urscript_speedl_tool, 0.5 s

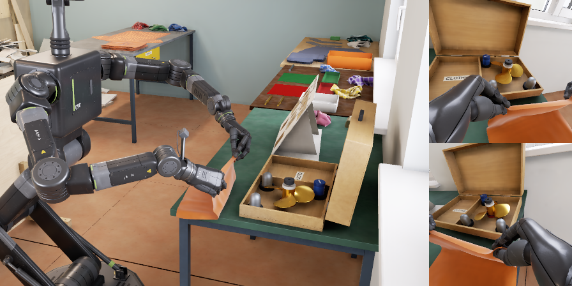R 17 656 1341, 19 71 68, 96 1 -28, 0, tips 16 42 125, 24 52 126, 7 49 126, -10 42 56, -22 41 51. L 86 639 1548, -20 71 -68, -96 -1 27, 0, tips 13 -43 125, 26 -49 125, 4 -53 126, -10 -43 56, -22 -42 51. Base. Camera 1556, 1 36 93, 100 -2 0

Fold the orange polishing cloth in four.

speedl(in_tool([-0.012, -0.032, 0.012, -0.18, -0.01, -0.18]), a=5) # right
rq_move(255) # right
set_thumb([0.000, 0.000, 0.000]) # right
set_index([0.000, 0.000, 0.000]) # right
set_middle([0.000, 0.000, 0.000]) # right
set_ring([0.000, 0.000, 0.000]) # right
set_little([0.000, 0.000, 0.000]) # right
speedl(in_tool([-0.008, 0.047, 0.009, 0.16, 0.00, 0.17]), a=5) # left
rq_move(255) # left
set_thumb([0.000, 0.000, 0.000]) # left
set_index([0.000, 0.000, 0.000]) # left
set_middle([0.000, 0.000, 0.000]) # left
set_ring([0.000, 0.000, 0.000]) # left
set_little([0.000, 0.000, 0.000]) # left
set_base([0.000, 0.000, 0.000])
